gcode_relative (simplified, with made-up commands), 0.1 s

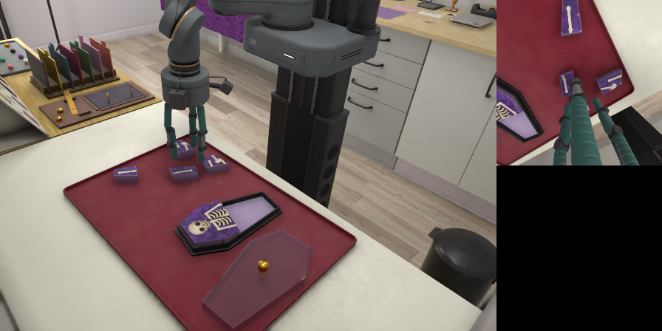R 445 70 63, 1 0 -100, 17 -99 0, 58. Camera 874 706 585, -56 -57 -60, -73 68 4

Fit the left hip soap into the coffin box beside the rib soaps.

G91 G1 X-6.8 Y-19.3 Z-2.7 A0.0 B0.1 C-3.6 S58.0
